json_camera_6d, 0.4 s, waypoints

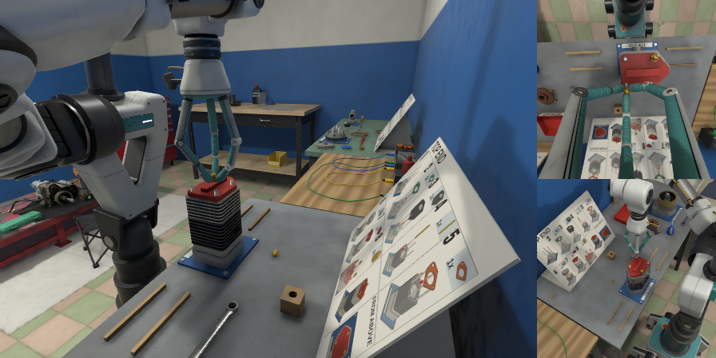R -103 -6 518, 2 93 36, 83 -21 51, 9, tips 0 -11 199, 10 5 199, -9 5 199. Camera 392, -2 -93 -36
{"arm": {"position": [-0.103, -0.006, 0.518], "rotation": [-0.554, -0.290, 0.780, 0.832, -0.213, 0.512], "gripper": 0.009, "thumb": [0.000, -0.011, 0.199], "index": [0.010, 0.005, 0.199], "middle": [-0.009, 0.005, 0.199]}}

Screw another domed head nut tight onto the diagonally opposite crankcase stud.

{"arm": {"position": [-0.104, 0.009, 0.524], "rotation": [-0.554, -0.290, 0.780, 0.833, -0.213, 0.511], "gripper": 0.000, "thumb": [0.000, -0.004, 0.197], "index": [0.000, 0.000, 0.195], "middle": [0.001, -0.001, 0.195]}}
